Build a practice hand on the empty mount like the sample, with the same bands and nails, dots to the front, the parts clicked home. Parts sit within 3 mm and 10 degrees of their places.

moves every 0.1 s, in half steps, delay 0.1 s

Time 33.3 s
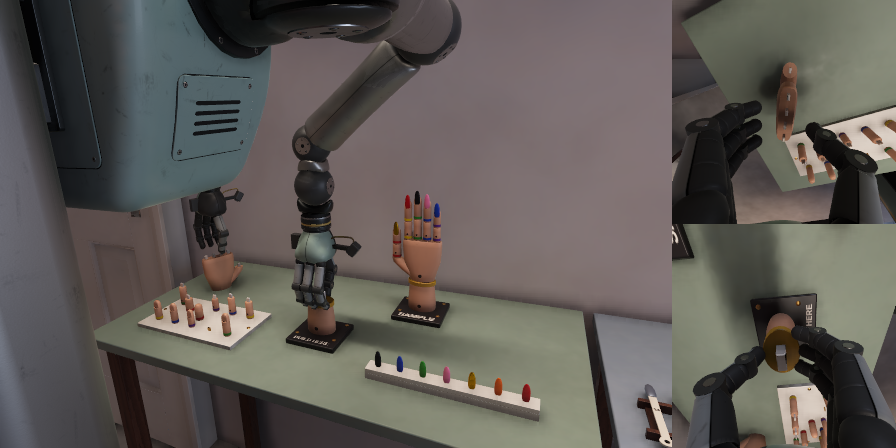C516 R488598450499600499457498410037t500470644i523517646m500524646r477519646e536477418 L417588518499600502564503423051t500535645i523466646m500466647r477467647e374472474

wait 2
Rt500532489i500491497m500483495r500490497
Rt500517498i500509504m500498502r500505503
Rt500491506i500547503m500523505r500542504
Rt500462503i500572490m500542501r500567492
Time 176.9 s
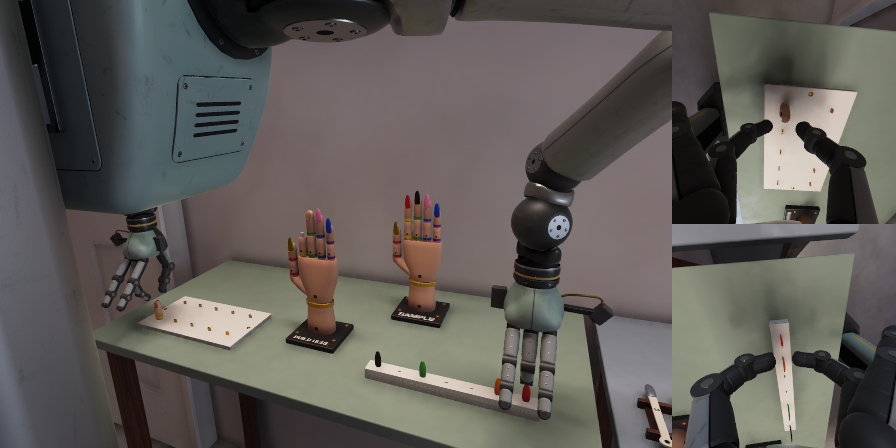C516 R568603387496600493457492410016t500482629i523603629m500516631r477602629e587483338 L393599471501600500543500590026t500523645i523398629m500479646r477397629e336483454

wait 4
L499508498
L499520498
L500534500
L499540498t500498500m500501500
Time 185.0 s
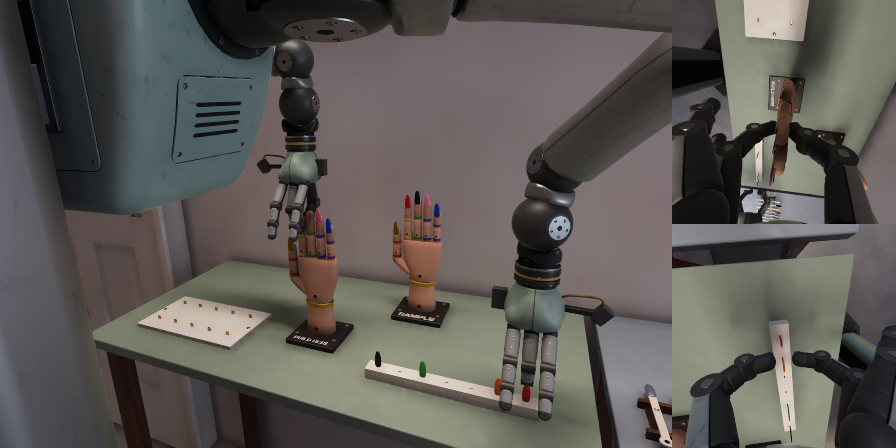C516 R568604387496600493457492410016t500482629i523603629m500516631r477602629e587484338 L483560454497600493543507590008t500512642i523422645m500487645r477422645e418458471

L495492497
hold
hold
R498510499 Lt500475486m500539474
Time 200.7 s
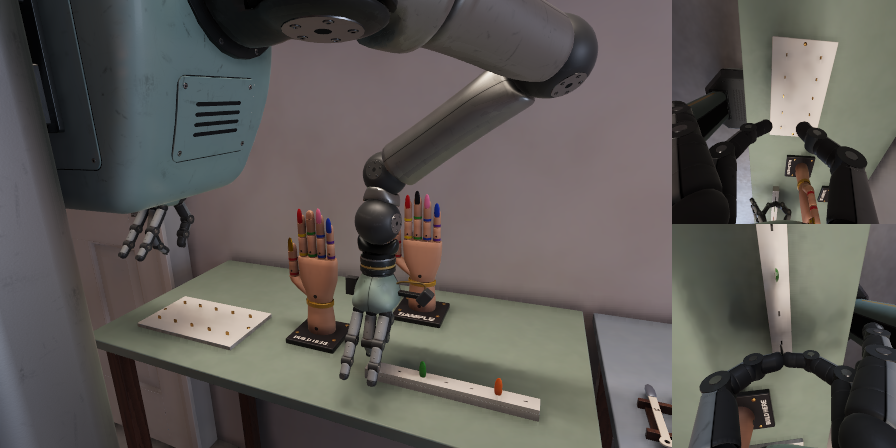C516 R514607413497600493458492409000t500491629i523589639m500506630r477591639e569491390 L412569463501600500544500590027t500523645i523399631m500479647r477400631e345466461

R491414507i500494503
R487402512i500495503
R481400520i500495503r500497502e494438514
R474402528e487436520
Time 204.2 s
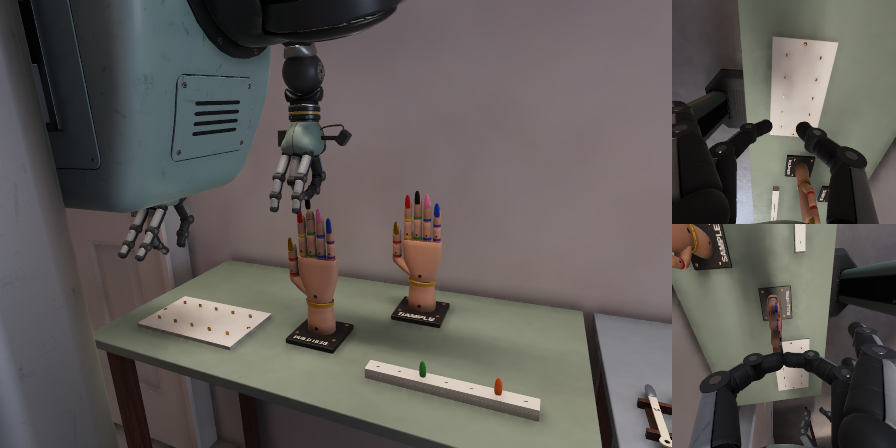C516 R485547450497600492458491410000t500491629i523578645m500506630r477578645e541448411 L412569463501600500544500590027t500523645i523399631m500479647r477400631e346465461

R501518498t500513491m500477482
R501516498498502501500
R501510496
R501504496
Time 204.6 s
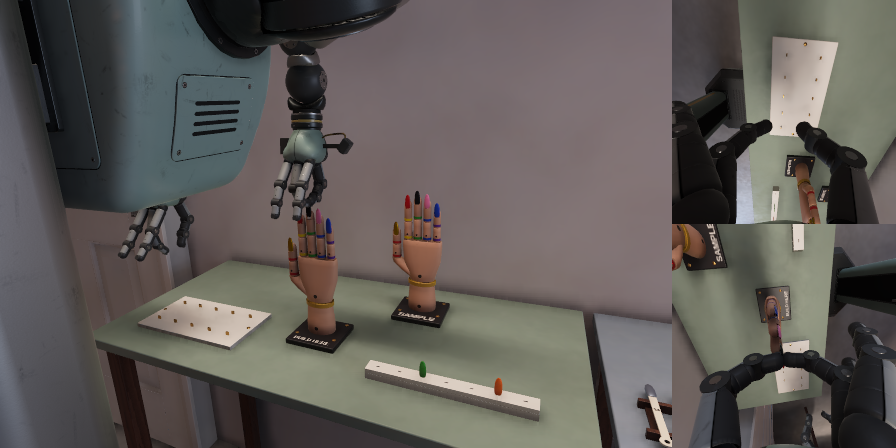C516 R485551450496599490457489411000t500491629i523578645m500506630r477578645e541450412 L412569463501600500544500590027t500523645i523399631m500479647r477400631e346465461

hold
hold
R501506498t500516488m500474477
R501512498t500519485m500470471
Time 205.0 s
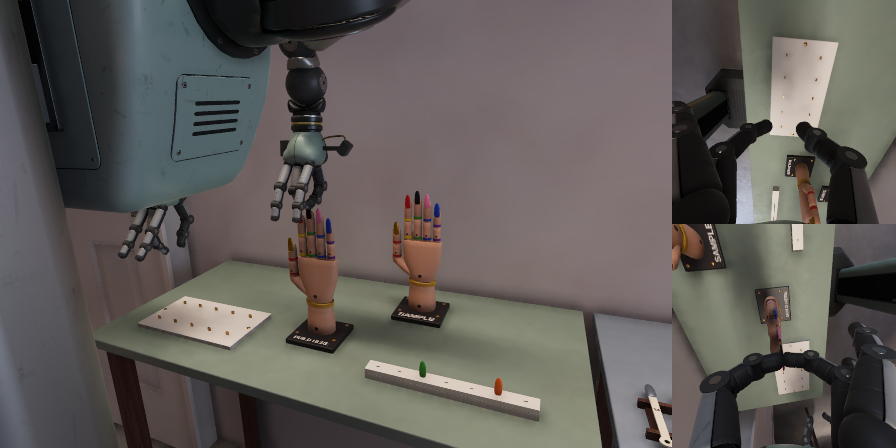C516 R485551450496599490456489411000t500491629i523578645m500505630r477578645e541451412 L412569463501600500544500590027t500523645i523399631m500479647r477400631e346465461

R501516498m500470470
R501520498m500469470
Rt500520484m500469471
hold
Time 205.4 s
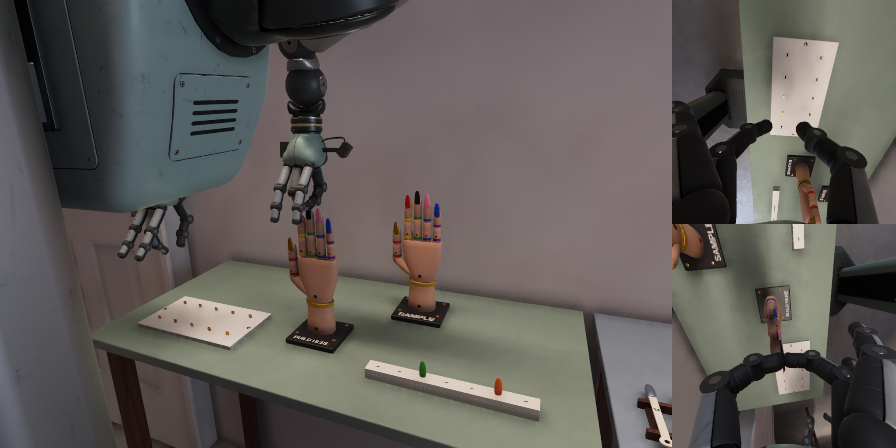C516 R485552450496599490456489411000t500491628i523578645m500506630r477578645e541452413 L412569463501600500544500590027t500523645i523399631m500479647r477400631e346465461

hold
R501510498
R501504496
R501498496
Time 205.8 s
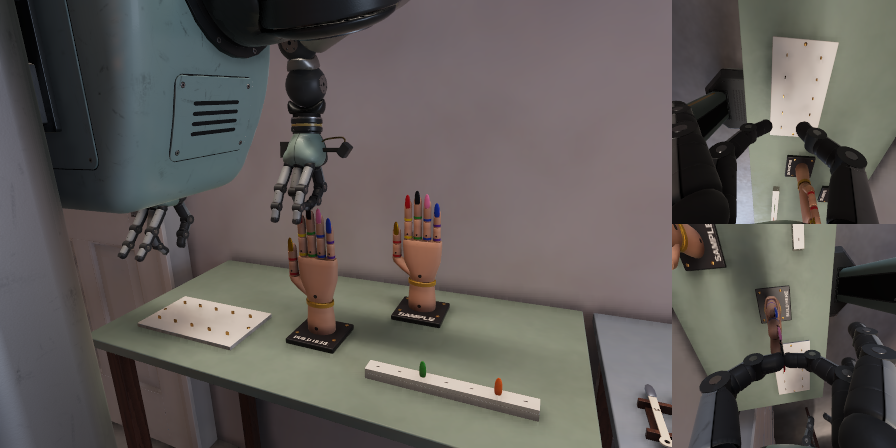C516 R485552450496599490456489411000t500491628i523578645m500506630r477578645e541452413 L412570463501600500544500590027t500523645i523399631m500479647r477400631e346466461

R501494496
hold
hold
R501496498t500516488m500475479
R501496498t500506496m500490494
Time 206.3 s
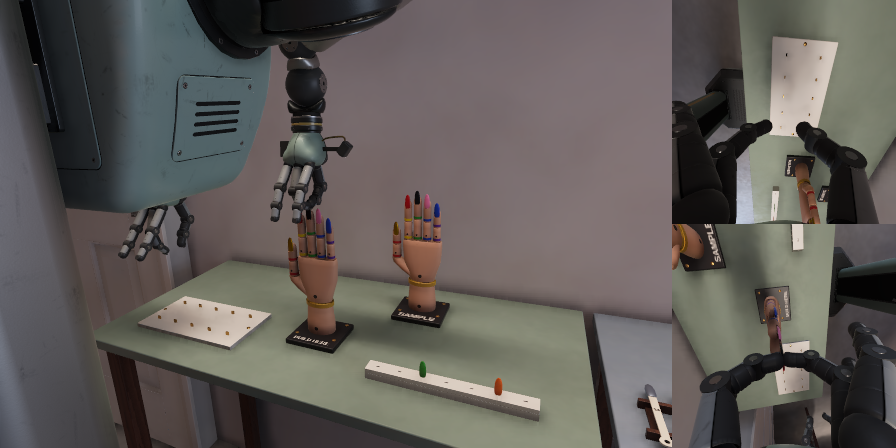C516 R485551450496599489456489411000t500491629i523578645m500506631r477578645e541451412 L412569463501600500544500590027t500523645i523399631m500479647r477400631e345465461

Rt500500499m500499500
Rt500499500m500501500
hold
Rt500499499m500501499
Rt500497499m500503499
Rt500493499i500508496m500508499r500508496
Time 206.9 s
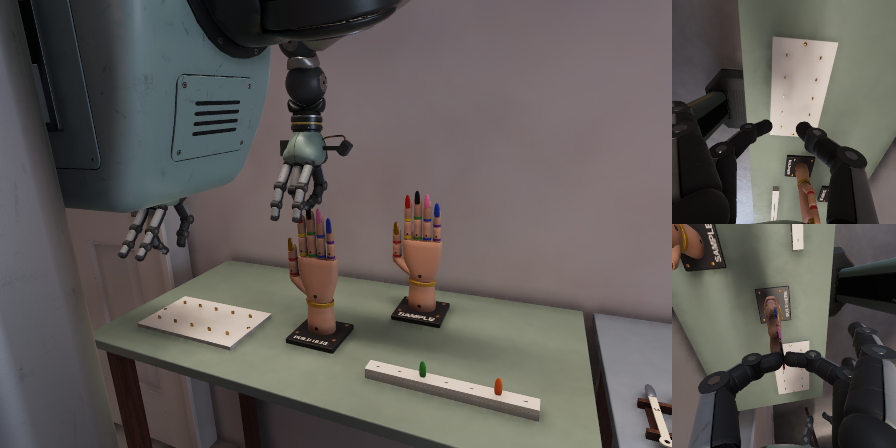C516 R485551450496599490456489411001t500489629i523578645m500508631r477578645e541451412 L412569463501600500544500590027t500523645i523399631m500479647r477400631e346465461

Rt500493500i500514492m500509500r500514492
Ri500514492m500506500r500517490
Ri500513491r500513491
Rt500499501i500511492r500511492
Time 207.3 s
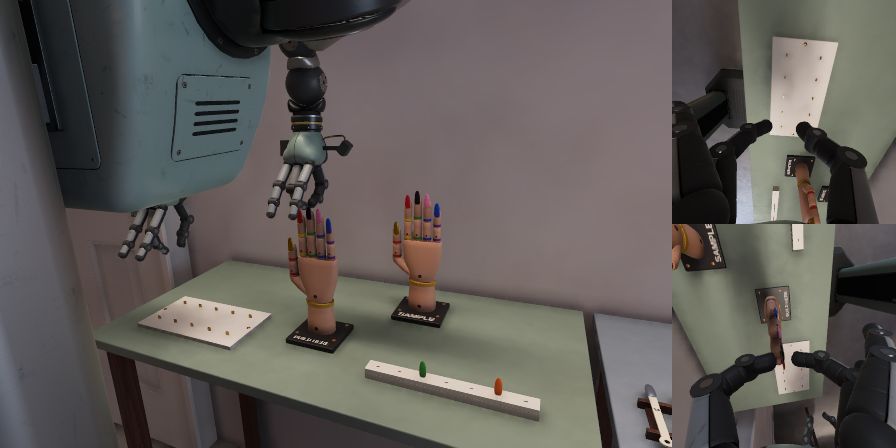C516 R485551450496599490456489411015t500483628i523592638m500516630r477593637e541451412 L412569463501600500544500590027t500523645i523399631m500479647r477400631e346465461

Ri500509493r500507494
Rr500505496
hold
Rr500503497
Rr500502498
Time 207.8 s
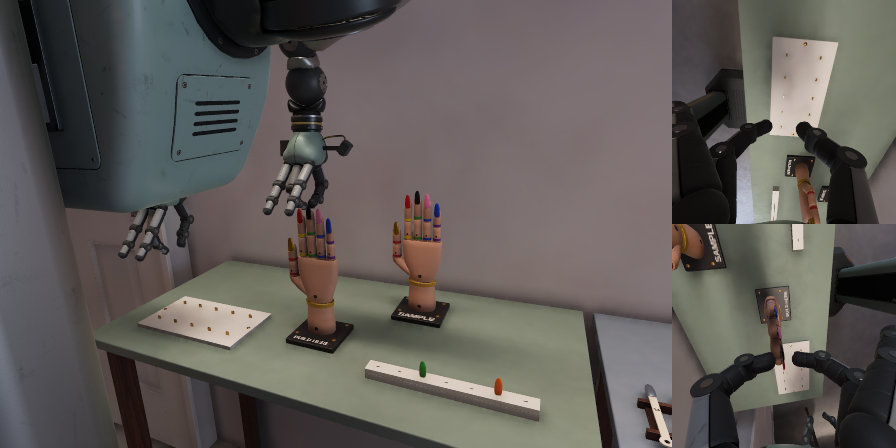C516 R485551450496599490456489411017t500482629i523602630m500516630r477601630e541451412 L412569463501600500544500590027t500523645i523399631m500479647r477400631e346465461

R501496496t500499500m500502500 Lt500502500m500498500
R504482493t500495500m500505500r500503498 Lt500505500m500494500
R515470486t500492500m500509500 Lt500509500m500491500
R540484466502500499500t500489500m500511500r500501499 Lt500511500m500489500
R564504445t500488500m500511500e561494458 Lt500512500m500489500
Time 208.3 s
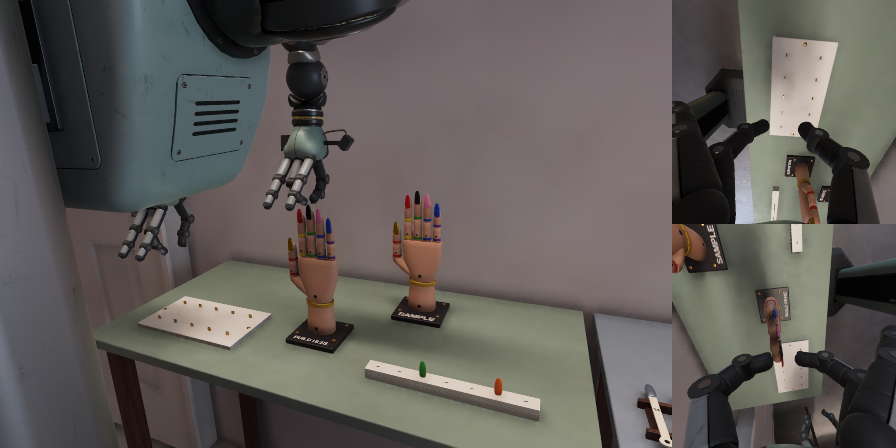C516 R486548449496599490456489411025t500478629i523602630m500521630r477602630e542449411 L412569463501600500544500590036t500527645i523399631m500474647r477400631e346465461

R575518434504498499500t500488504m500511504e569500450 Lt500512500m500489500
R575524434504498499500t500488509m500511509e567508448 Lt500512500m500489500
R574526436504500499500t500488513m500511513e566512445 Lt500512500m500489500
R574526436503500497500t500488512m500511512e563514441
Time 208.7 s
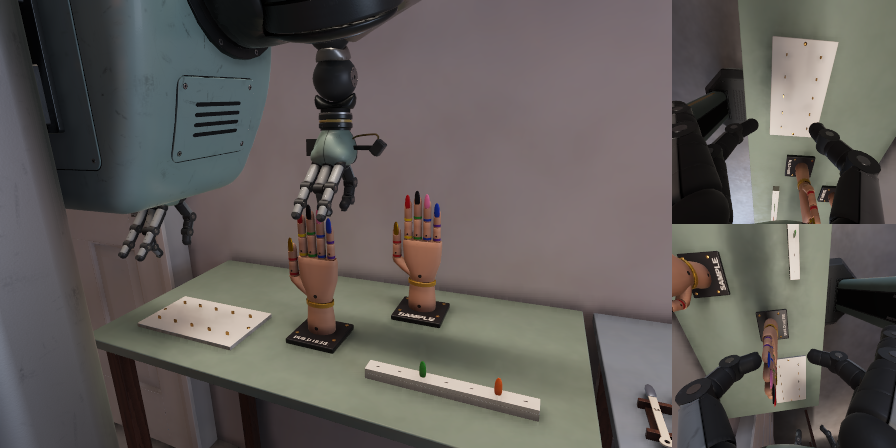C516 R501551436496600492457492410052t500465633i523602630m500535635r477602629e557449400 L412569463501600500544500590063t500540645i523399631m500460647r477400631e346466461

R574526436503500497500t500490508m500509507e560516438
R574528436504500499500e556518433
R574528436504500499500
R574528436503500497500
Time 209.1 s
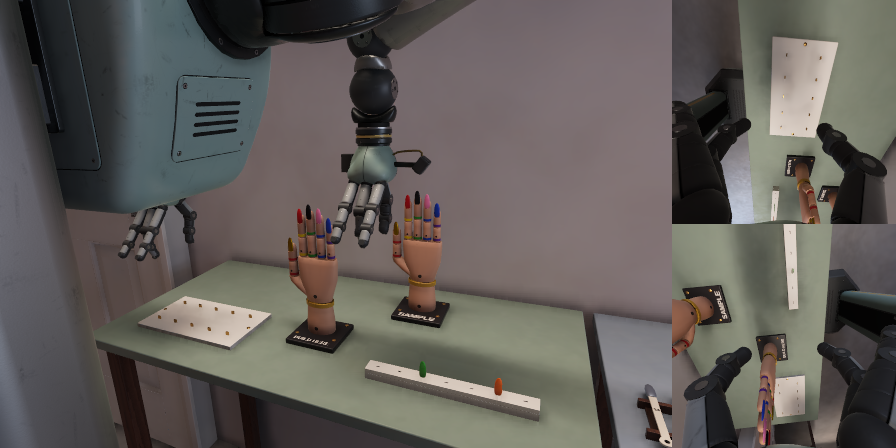C516 R519558421498600496457495410079t500451646i523602630m500548647r477602629e574453380 L412569463501600500544500590078t500548645i523399631m500453647r477400631e345466461

R572528437503500497500 Lm500499500
R572530437503500497500
R572530437503500497500
R568530438504498499500e532542400
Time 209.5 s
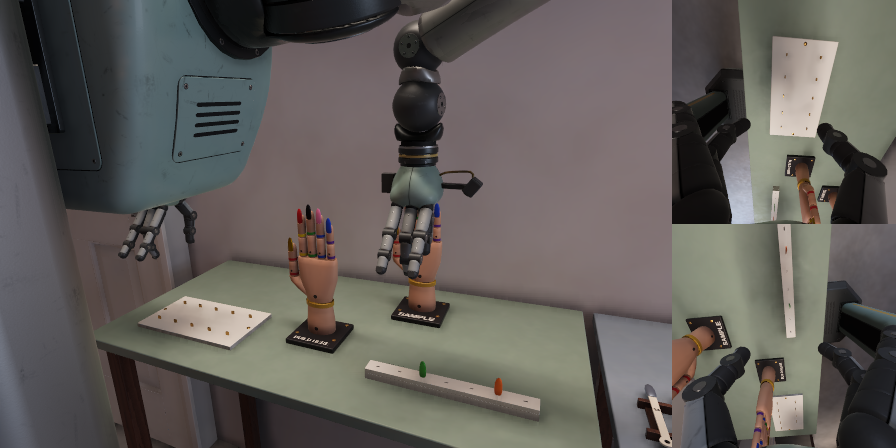C516 R535565407499600499457498410079t500451645i523602630m500548647r477602629e584460360 L412569463501600500544500590079t500549645i523399631m500453647r477400631e345466461

R555524450e522540415
R540516464
R520506482
R505502495
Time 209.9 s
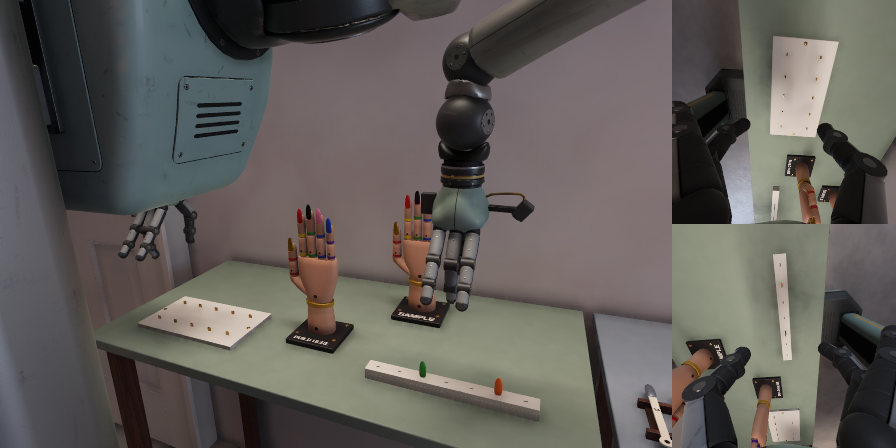C516 R545569398499600500458500409079t500451645i523602630m500548647r477602629e587466347 L412569462500600500544500590079t500549645i523399631m500453647r477400631e345466461

hold
hold
hold
hold
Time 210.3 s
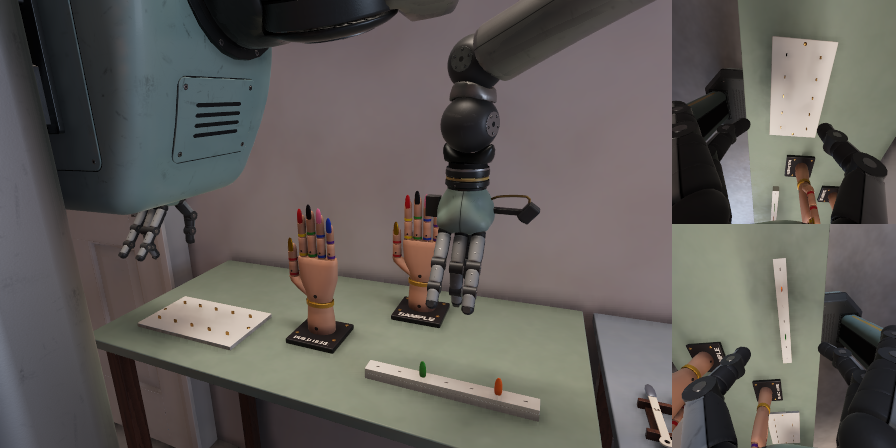C516 R546570398500600500457500410079t500451645i523602630m500548647r477602629e587466346 L412569463500600500544500590079t500549645i523399631m500453647r477400631e345466461

hold
L497498497
R498498501
hold
